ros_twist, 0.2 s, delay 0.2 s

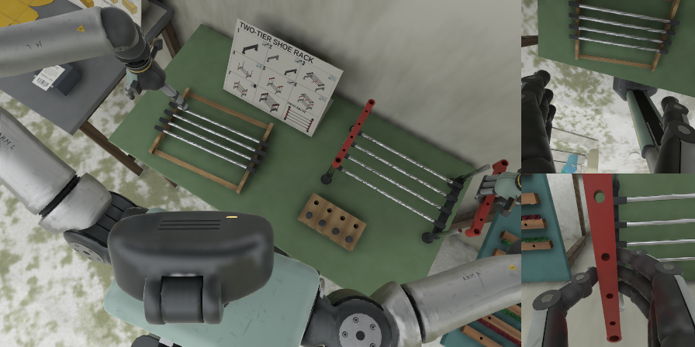R 549 -615 266, 0 -1 -100, 17 98 -1, 16, tips 0 -18 144, 23 16 147, 0 16 146, -23 16 146. L 430 361 444, -1 1 -100, 0 -100 -1, 126, tips 0 76 145, 23 -74 147, 0 -74 147, -23 -74 147. Base. Camera 99 -68 1260, 26 11 -96, 36 -93 -1

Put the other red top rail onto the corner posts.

right_twist: {linear: {x: 0.003, y: 0.022, z: -0.007}, angular: {x: 0.06, y: -0.02, z: 0.00}}
right_gripper: {position: 0.002}
right_thumb: {thumb_x: 0.000, thumb_y: 0.000, thumb_z: 0.000}
right_index: {index_x: 0.000, index_y: 0.000, index_z: 0.000}
right_middle: {middle_x: 0.000, middle_y: 0.000, middle_z: 0.000}
right_ring: {ring_x: 0.000, ring_y: 0.000, ring_z: 0.000}
left_twist: {linear: {x: 0.000, y: 0.000, z: 0.000}, angular: {x: 0.00, y: 0.00, z: 0.00}}
left_gripper: {position: 0.126}
left_thumb: {thumb_x: 0.000, thumb_y: 0.000, thumb_z: 0.000}
left_index: {index_x: 0.000, index_y: 0.000, index_z: 0.000}
left_middle: {middle_x: 0.000, middle_y: 0.000, middle_z: 0.000}
left_ring: {ring_x: 0.000, ring_y: 0.000, ring_z: 0.000}
cmd_vel: {linear: {x: 0.000, y: 0.000}, angular: {z: 0.00}}
